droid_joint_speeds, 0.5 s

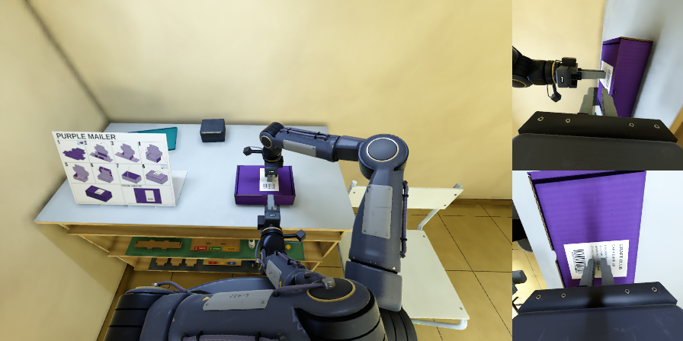R joints 8 66 46 76 -65 74 -37, 552 -57 88, 1 0 -100, 100 -1 1, 11. L joints -91 84 -34 123 67 -53 -76, 423 -53 121, 99 -2 -17, -17 1 -99, 14. Torso joints 572. Base. Head 0 50. Camera 49 -2 741, 64 0 -77, 0 -100 0

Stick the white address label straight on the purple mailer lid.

[0.07, -0.11, 0.04, 0.34, -0.03, -0.08, 0.21, 0.90, 0.00, 0.00, 0.00, 0.00, 0.00, 0.00, 0.00, 0.87, 0.001, 0.000, 0.000, 0.000, 0.00, 0.00]
